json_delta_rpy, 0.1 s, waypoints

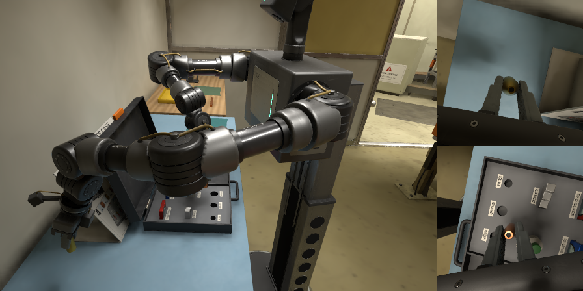R 323 5 133, -8 33 -94, 97 23 0, 17. L 723 221 134, 33 -8 -94, -22 -98 0, 23. Base. Camera 458 786 697, -20 -86 -47, -98 21 3

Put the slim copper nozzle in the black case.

{"right": {"position": {"x": -7.6, "y": 58.7, "z": -1.6}, "rotation": {"roll": 0.4, "pitch": -0.3, "yaw": 2.5}, "grip": 0.00}, "left": {"position": {"x": -0.2, "y": 0.0, "z": -0.4}, "rotation": {"roll": 0.4, "pitch": -0.1, "yaw": -0.2}, "grip": 0.00}, "base": {"forward": 0.2, "left": 0.0, "turn_left": 0.1}}
